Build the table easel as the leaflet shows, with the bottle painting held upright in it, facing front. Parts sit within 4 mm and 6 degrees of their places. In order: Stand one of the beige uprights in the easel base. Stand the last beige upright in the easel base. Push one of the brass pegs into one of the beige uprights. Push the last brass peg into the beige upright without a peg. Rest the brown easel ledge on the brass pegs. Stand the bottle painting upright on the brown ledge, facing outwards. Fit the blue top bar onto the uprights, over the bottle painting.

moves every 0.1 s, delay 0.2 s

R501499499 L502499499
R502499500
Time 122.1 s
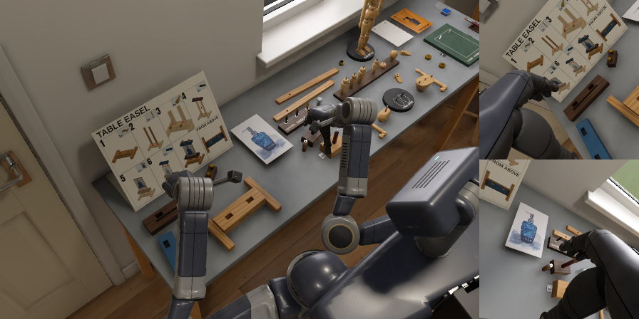C553 R559744462500600500457500590096t515488623i521606624m504606625r487607622l472604602e565742382 L472734399500600500543500410096t515512623i521394624m504394625r487393622l472396602e472729314

R502497502501501502500
R503494504502501504500e501502507 L501499500
R504490507503502505500e501504511
R505486510504503507500e501503514
R506482512505504509500e502504518
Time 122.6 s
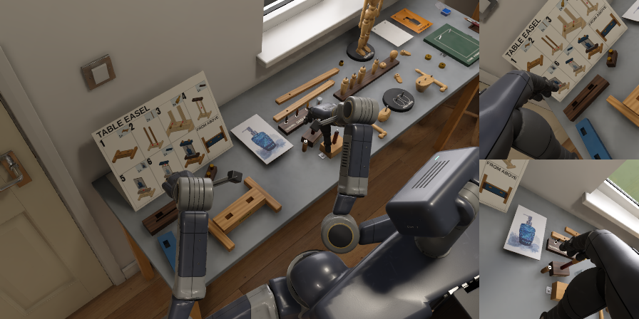C553 R559743463498600501458498591096t515488623i521606624m504606625r487607622l472604602e565742383 L472733399500600500543500410096t515512623i521394624m504394625r487393622l472396602e472729314

R508478513506504511500e504505523
R510474514507504512500e505506525
R511470514509503513500e506506527
R512466513511503514500e509507530
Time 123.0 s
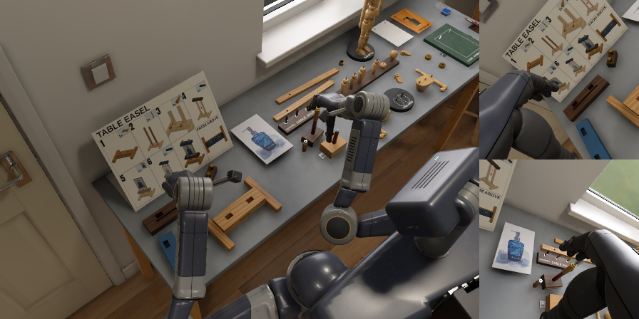C553 R560735469485598509464486592096t515488623i521606624m504606625r487607622l472604602e566744391 L472733399500600500543500410096t515512623i521394624m504394625r487393622l472396602e472729314

R513463511512502514500e512508534
R513462507513500514500e516509537
R513462503513499513500e518510537
R513463498514497511500e521509536
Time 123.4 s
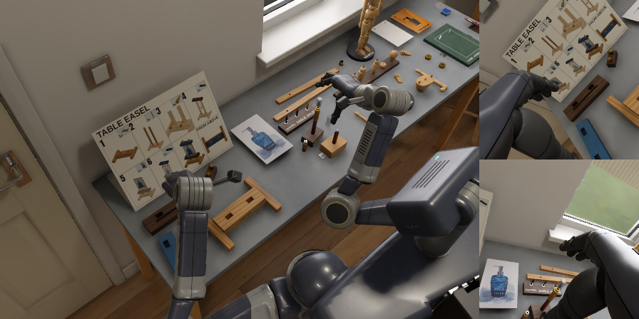C553 R564720476466591525473465590096t515488623i521606624m504606625r487607622l472604602e569747405 L471733399500600500543500410096t515512623i521394624m504394625r487393622l472396602e472729314

R512466493515494508500e525509537
R511472491517491501500e529508538
R511479493519489492500e533505538
R511485494520488485500e536502537
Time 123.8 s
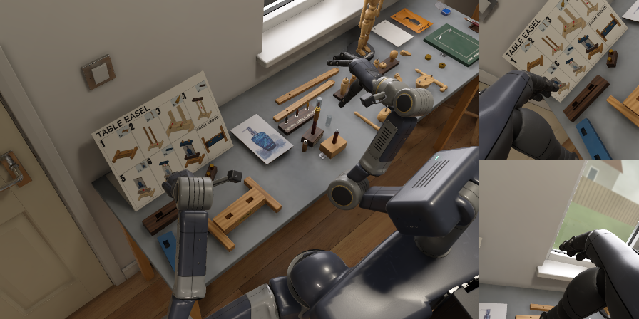C553 R568703476451577541477443579096t515488623i521606624m504606625r487607622l472604602e578751421 L472733399500600500543500410096t515512623i521394624m504394625r487393622l472396602e472729314

R512492494520488481500e540502535
R513498493519487479500e543502532
R513501493517488480500e545501528
R514500494513492485500e549499526
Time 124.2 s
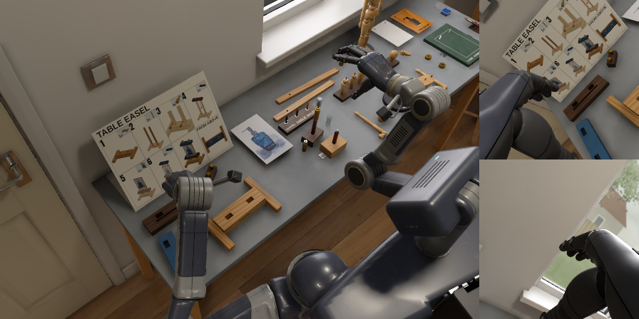C553 R573696474457571556452430553096t515488623i521606624m504606625r487607622l472604602e594752438 L472734399500600500543500410096t515512623i521394624m504394625r487393622l472396602e472729314

R514499495508495490500e552496523
R513501496504497493500e552494518
R513507496501498493500e555495514
R513513496499498492500e556495509
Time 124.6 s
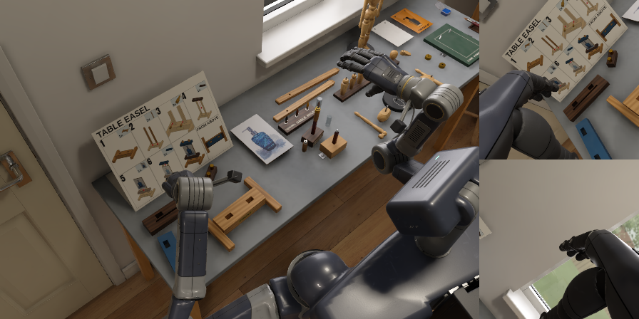C553 R579697472467568565430436531096t515488623i521606624m504606625r487607622l472604602e616751450 L472733399500600500543500410096t515512623i521394624m504394625r487393622l472396602e472729314

R514518496496498492500e555496504
R516523496494499492500e554494498
R517526496492499492500e553495494
R518529495489500492500e550496491
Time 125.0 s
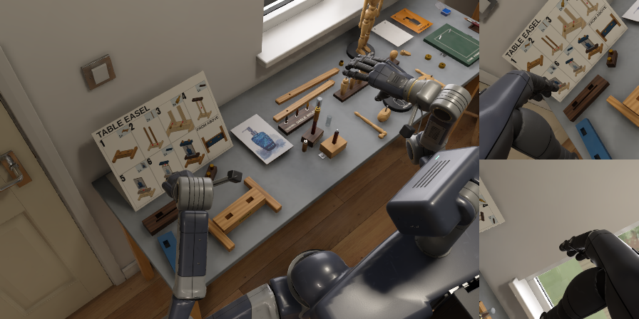C553 R584703470474573564422446530096t515488623i521606624m504606625r487607622l472604602e640748455 L472733399500600500543500410096t515512623i521394624m504394625r487393622l472396602e472729314

R520531495487501492500e548494487
R521531494487502493500e544495484
R521530492486503494500e542493482
R521529490485504495500e538494481
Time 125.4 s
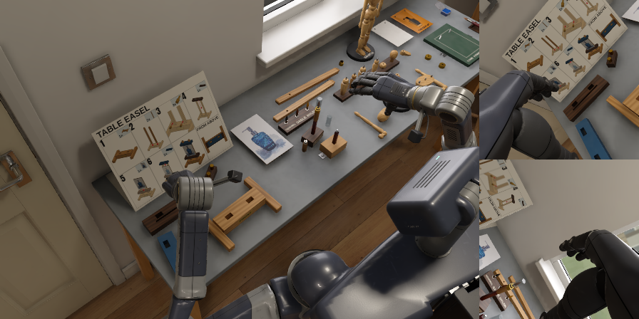C553 R593716468484584552416462537096t515488623i521606624m504606625r487607622l472604602e663745451 L472733399500600500543500410096t515512623i521394624m504394625r487393622l472396602e472729314

R521527489485504496500e534496480
R520525489486504497500e530496479
R519523489486504497500e526495480
R518520488487504498500e523495480
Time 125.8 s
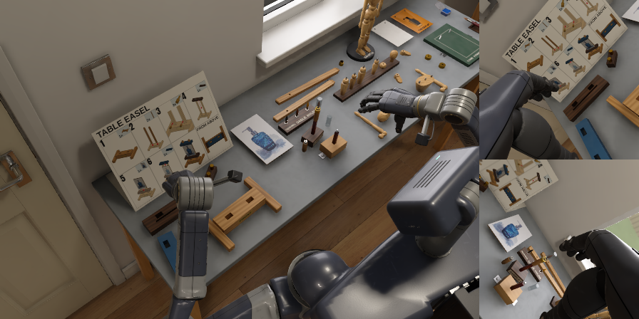C553 R601728464493593535415476548096t515488623i521606624m504606625r487607622l472604602e680743443 L472733399500600500543500410096t515512623i521394624m504394625r487393622l472396602e472729314

R516517489488505499500e521496481
R513514490489504499500e517496484
R511512490491503499500e512497487
R509509492493503500500e509499489
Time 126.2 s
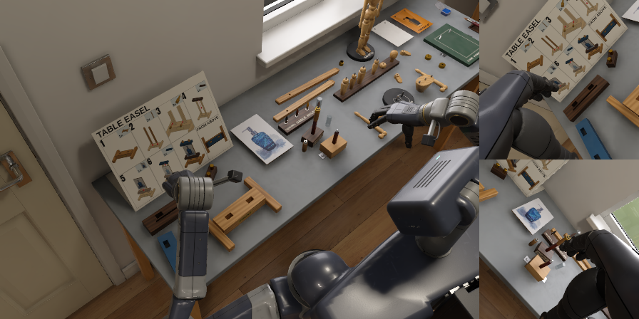C553 R610739458499599513419491558096t515488623i521606624m504606625r487607622l472604602e691741434 L472733400500600500543500410096t515512623i521394624m504394625r487393622l472396602e472729314

R507506494495503500500e508498491
R504504495496502500500e505498495
R502502497
hold
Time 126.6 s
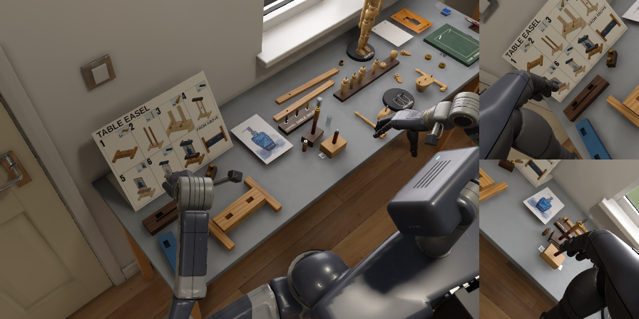C553 R614744455500600502421499562096t515488623i521606624m504606625r487607622l472604602e696740429 L472733400500600500543500410096t515512623i521394624m504394625r487393622l472396602e472729314

hold
R501499499
hold
R501499499
R501499498
hold
R501499499
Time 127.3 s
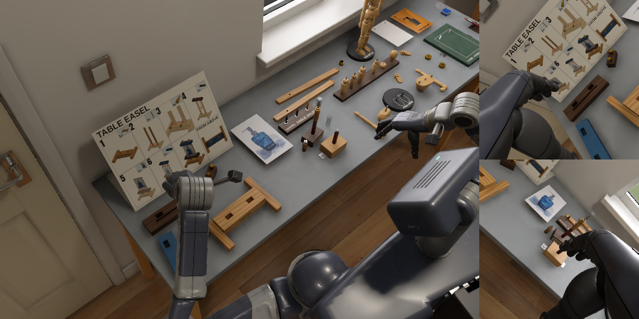C553 R614744454500600500422500562096t515488623i521606624m504606625r487607622l472604602e696740428 L472733400500600500543500410096t515512623i521394624m504394625r487393622l472396602e472729314

hold
hold
R501498499 L501498499
R501494499e500494500 L501494499e500494500
R501487499e500487500 L501487499e500487500
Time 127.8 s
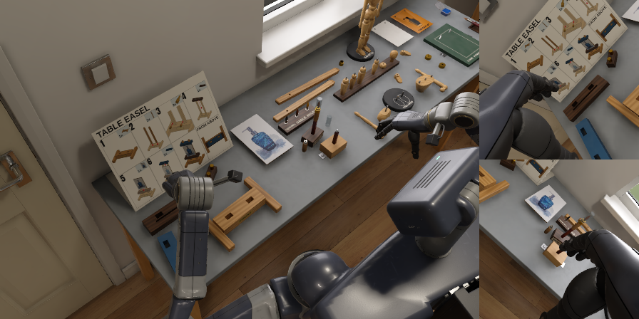C553 R615744454500600500422500562096t515488623i521606624m504606625r487607622l472604602e696740428 L472733400500600500543500410096t515512623i521394624m504394625r487393622l472396602e472729314

R501480499e499481501 L500480499e500481501
R500475499e499476502 L500474499e499477502
R500475499e499476502 L501475499e499477501
R501478499e500478501 L501478499e500478501
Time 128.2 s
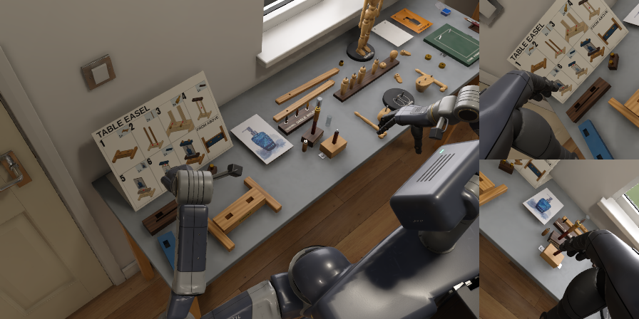C553 R615737454500600500422500562096t515488623i521606624m504606625r487607622l472604602e696735428 L472726400500600500543500410096t515512623i521394624m504394625r487393622l472396602e472724314

R501483499e500483500 L501482499e500483500
R501483499e500484500 L501483499e500484500
R501482499e500483500 L501483499e500483500
R501481499e500482500 L500481499e500482500
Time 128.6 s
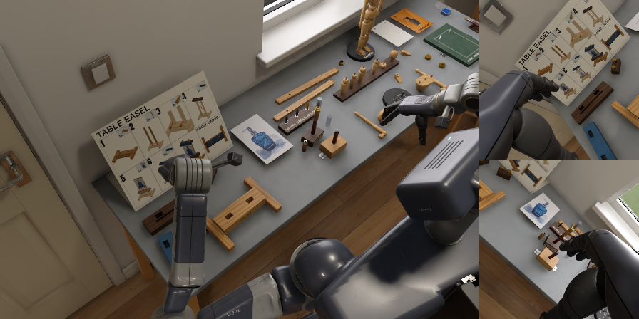C553 R615728454500600500422500562096t515488623i521606624m504606625r487607622l472604602e696725429 L472717399500600500543500410096t515512623i521394624m504394625r487393622l472396602e472714314

R500481499e500481500 L500480499e500481501
R500482499e500481500 L501481499e500481500
R501485499e500485499 L501485499e500484499
R501491499e500491498 L501491499e501490499
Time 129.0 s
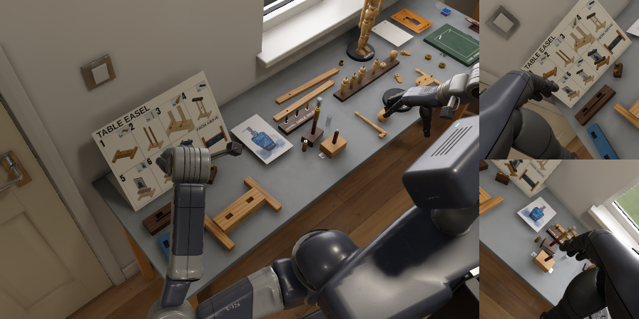C553 R615720454500600500422500562096t515488623i521606624m504606625r487607622l472604602e696717428 L472710400500600500543500410096t515512623i521394624m504394625r487393622l472396602e472706314

hold
hold
hold
hold
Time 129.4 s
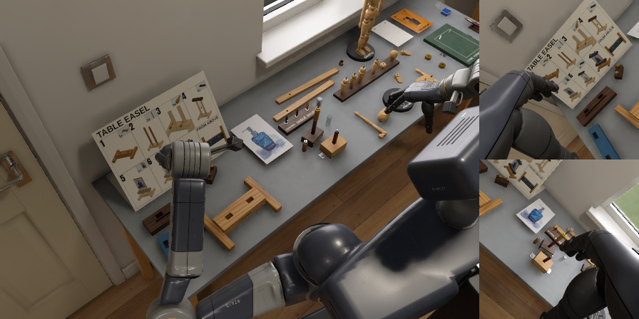C553 R615717454500600500422500562096t515488623i521606624m504606625r487607622l472604602e696712428 L472706399500600500543500410096t515512623i521394624m504394625r487393622l472396602e472701314

hold
B500499503
B501495510
B502491520
B503486531
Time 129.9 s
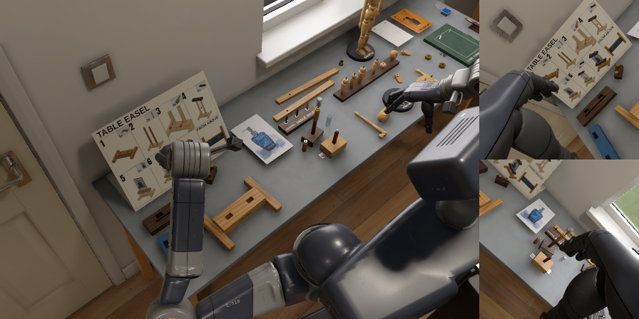C553 R614717454500600500422500562096t515488623i521606624m504606625r487607622l472604602e696712428 L472706399500600500543500410096t515512623i521394624m504394625r487393622l472396602e472701314

B504482540
B505478549
R502500500 B505475556
B506473563
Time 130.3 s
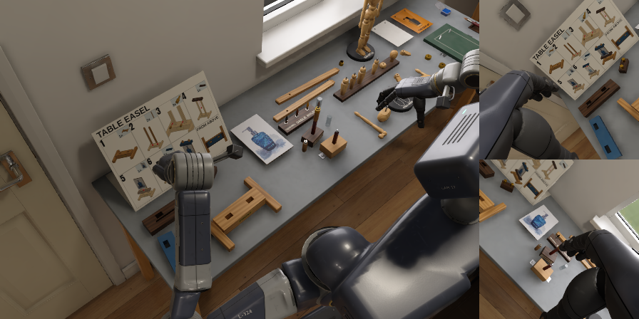C553 R609716458500600500416500555096t515488623i521606624m504606625r487607622l472604602e693712440 L472706391500600500551500414096t515512623i521394624m504394625r487393622l472396602e480701306

B507471568
B508468573
B508466576
B509466578
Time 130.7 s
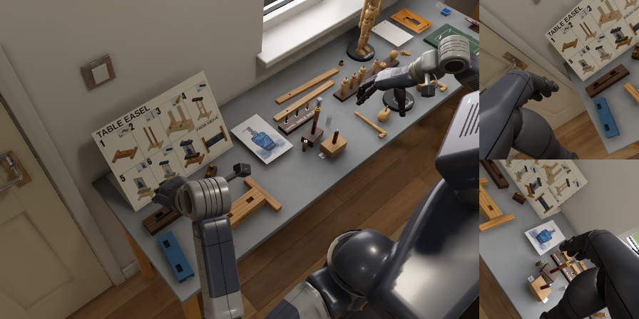C553 R596716466500600500408500538096t515488623i521606624m504606625r487607622l472604602e682712464 L474706374500600500566500425096t515512623i521394624m504394625r487393622l472396602e499701292

B509466578
B508467577
B508468574
L501500498 B508469571
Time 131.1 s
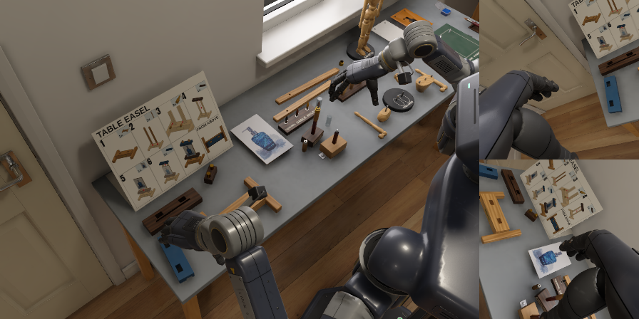C553 R579717473500600500401500515096t515488623i521606624m504606625r487607622l472604602e662712491 L482706354500600500582500443096t515512623i521394624m504394625r487393622l472396602e525701280

B507471566
B506474560
B505477552
B504480545
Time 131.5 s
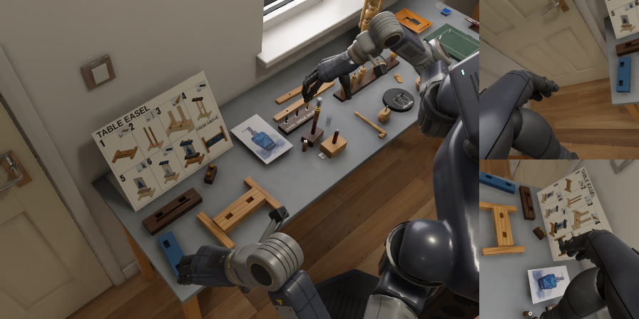C553 R561717475500600500400500493096t515488623i521606624m504606625r487607622l472604602e639712511 L493706338500600500593500463096t515512623i521394624m504394625r487393622l472396602e552701275

B503484536
B502489526
B501493516
hold
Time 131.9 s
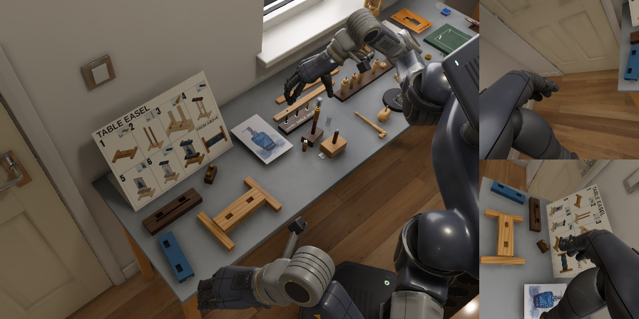C553 R550717474500600500402500479096t515488623i521606624m504606625r487607622l472604602e622712521 L502706329500600500597500476096t515512623i521394624m504394625r487393622l472396602e569701275

hold
hold
B500500501
Ri501500500r500492501l500499501
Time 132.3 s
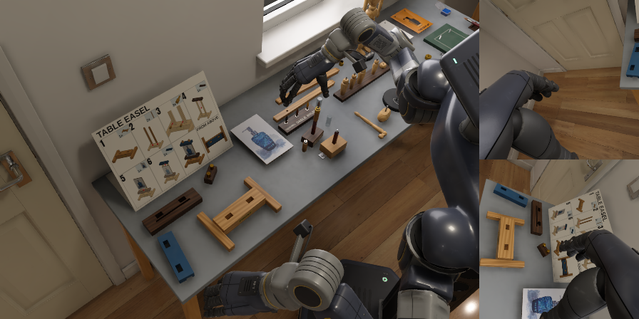C553 R548717473500600500403500476096t515488623i521606624m504606625r487607622l472604602e618712522 L504706327500600500598500479096t515512623i521394624m504394625r487393622l472396602e572701275

Ri502500500m501500500r500462496l502480507
Rm502500500r502438471l505448498
Ri502500500m502500500r502449450l507439471
Rr503477452l505461452
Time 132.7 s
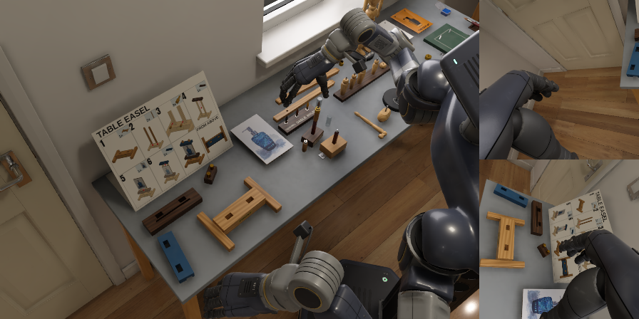C553 R548717473500600500403500476096t515488623i522605624m504606625r487591623l472598605e618712522 L504706326500600500598500479096t515512623i521394624m504394625r487393622l472396602e573701275

Rl502488465
Rr500500492l500501484
Rr500500498l501500497
R502500503t500508501i500489501m500492500l500501497
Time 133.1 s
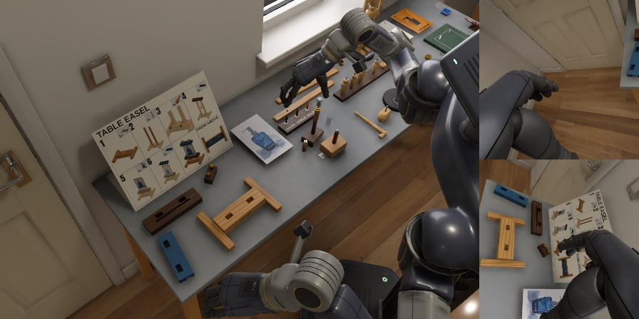C553 R548717473500600500403500476096t515488623i524605624m506606625r490540570l479537569e618712522 L504706326500600500598500479096t515512623i521394624m504394625r487393622l472396602e573701275

R503500509t500512501i500485501m500488500
R505501519t500513501i500487500m500488500
R507504532t500512500i500489500m500488500
R507508541t500513500i500488500m500488500
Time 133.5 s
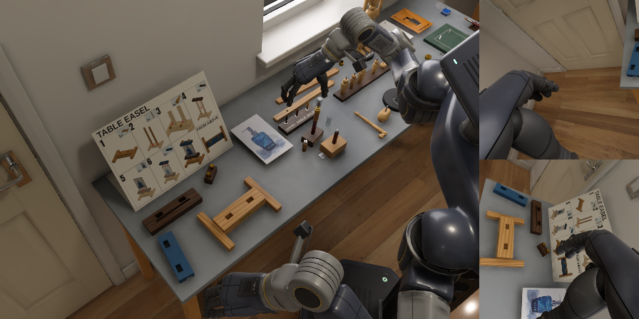C553 R548717475500600500403500476086t515495624i524594626m506599625r490540566l478539560e619713522 L504706326500600500598500479096t515512623i521394624m504394625r487393622l472396602e573701275

R507513546t500512500i500488500m500488500e523518491
R506517547500501500500t500512500i500495500m500488500e522517490
R505521546500503500500t500503500i500496500m500495500e518517490
R505525544501506500500t500502500m500496500
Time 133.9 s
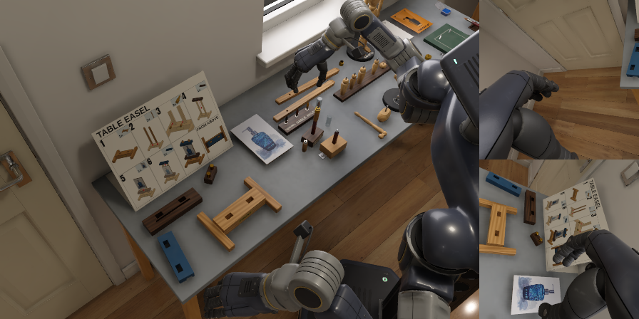C553 R550720492500600500403500476055t515511624i524579625m506583625r490540566l478539560e629721519 L504706326500600500598500479096t515512623i521394624m504394625r487393622l472396602e573701275

R505527543501511500500t500501500
R505529542501514500500t501513498i499494499m500493498r500500498l501500498
R506531540501516500500t500503500i500498500m500498500r500499500l501500500
R506531539501517500500t500499500i500501500m500501500r500500501e511515487
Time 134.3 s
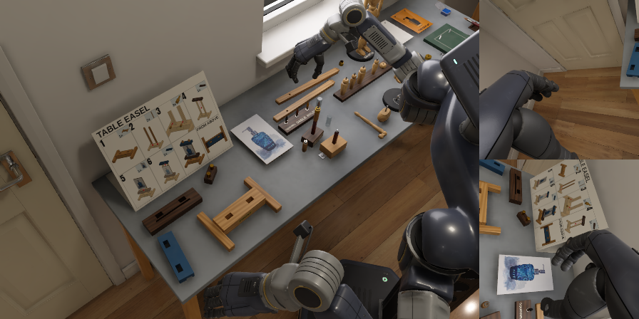C553 R552731512500600499401500485045t515516624i524576625m506576625r490540566l478539560e636729514 L504706327500600500598500479096t515512623i521394624m504394625r487393622l472396602e573701275

R507532539501517500500r500500501l500500501e510513487
R508532539500517501500e507514487
R509532539500517501500e504514488
R510533538501517500500e502513489
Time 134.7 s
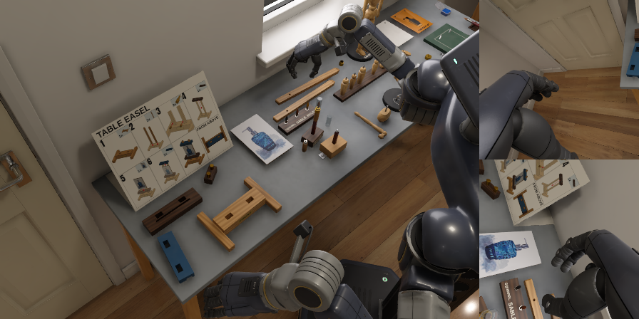C553 R554746530501600500401501511040t515519624i524575625m506575625r490540566l479539560e640736508 L504706327500600500598500479096t515512623i521394624m504394625r487393622l472396602e573701275

R510533538501517500500e501512490
R511532537501517500500e499510492
R512531537501517500500e498509494
R513532538501517500500e496508495
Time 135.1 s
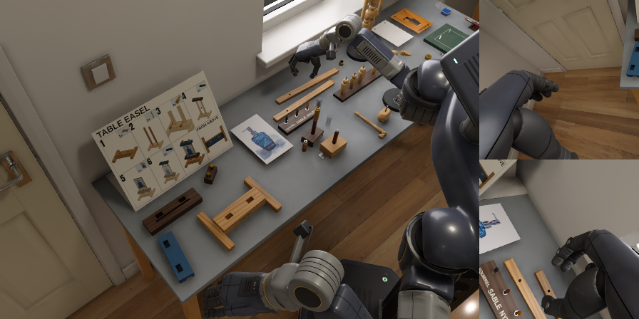C553 R558761547500600499407500536041t515519624i524575625m506575625r490540566l479539560e642742503 L504706327500600500598500479096t515512623i521394624m504394625r487393622l472396602e573701275

R513532537500517501500e494506496
R513532536500516501500e493505498
R513533536501516500500e492504500
R513532533501516500500e491503501
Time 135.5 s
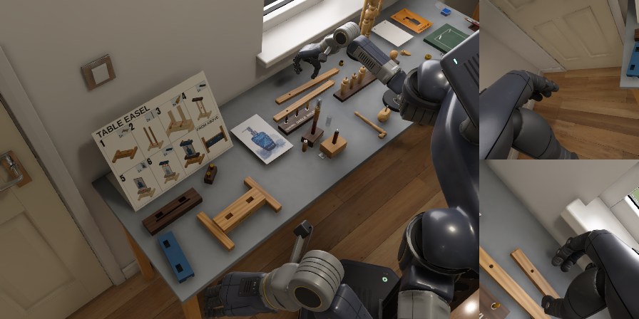C553 R563775564500600499419501559041t515519624i524575625m506575625r490540566l479539560e640745501 L504706327500600500598500479096t515512623i521394624m504394625r487393622l472396602e573701275

R512530529501515500500e491502502
R510526523501511501500e491501502
R506522516501507501500e492501501
R504516509501504500500
